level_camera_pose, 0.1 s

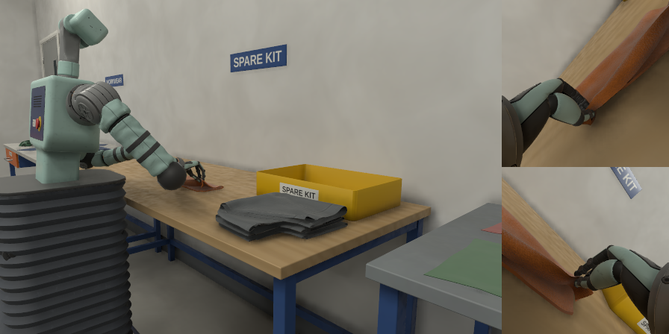R -215 294 1521, 44 82 36, 64 -57 52, 0, tips 12 30 106, 21 42 105, 2 42 107. L -364 328 1670, 14 98 11, -76 18 -62, 2, tips 12 -34 103, 14 -49 104, 3 -48 104. Base. Camera 349, 0 16 99, 100 0 0
R446574630544582536564443552000t500500500i500500500m500500500 L409582667514598511424518438002t500500500i500500500m500500500 B500500500

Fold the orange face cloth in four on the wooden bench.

R447573630540586533566448554000t502521492i496490495m502491495 L409580668517598513424521438000t504478490i503516493m501507497
